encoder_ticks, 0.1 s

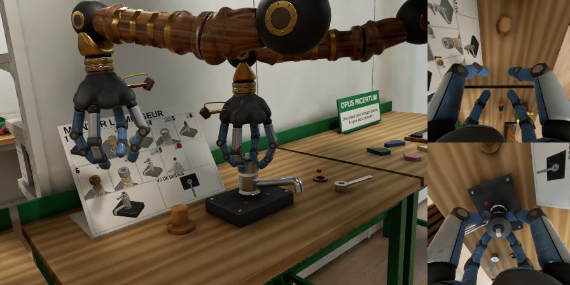R joints -4 8 -37 84 4 -90 109, 494 55 134, 0 0 -100, 37 -93 0, 54, tips 0 -37 179, 37 0 179, 0 37 179, -37 0 179. L joints 13 9 4 92 -1 -101 23, 589 387 219, 0 0 -100, -77 -64 0, 65, tips 0 43 179, 43 0 178, 0 -42 179, -43 0 179. Torso joints 721. Base. Camera -145 758 427, 72 -66 -24, -69 -72 -7
2005,2137,1631,2999,2098,1029,3284,54,0,-37,179,37,0,179,0,37,179,-37,0,179,2195,2155,2089,3092,2042,897,2311,65,0,43,179,43,0,178,0,-42,179,-43,0,179,721,0,0,2048

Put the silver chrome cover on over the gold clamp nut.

2005,2136,1632,3004,2097,1025,3284,57,0,-39,179,38,0,179,0,38,179,-39,0,179,2195,2155,2089,3093,2042,897,2311,65,0,43,179,43,0,178,0,-43,179,-43,0,179,721,0,0,2048
